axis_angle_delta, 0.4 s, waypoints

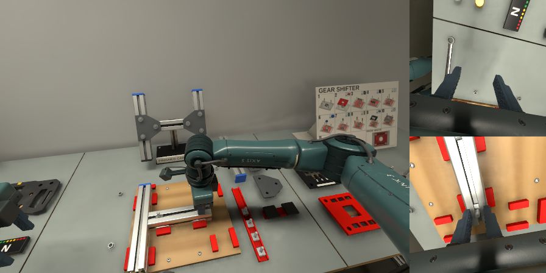R 408 -58 916, 0 0 -100, 100 0 0, 22. L 349 335 993, 0 0 -100, 100 0 0, 58. Base. Camera 115 -16 1381, 79 -15 -59, -18 -98 0

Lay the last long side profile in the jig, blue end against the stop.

right position: 0.8 -0.9 2.3; rotation: 0.00 0.01 1.00 4.3; gripper: 6.2
left position: 0.0 0.1 0.0; rotation: 0.79 0.61 0.08 0.2
base: 0.0 0.0 0.0
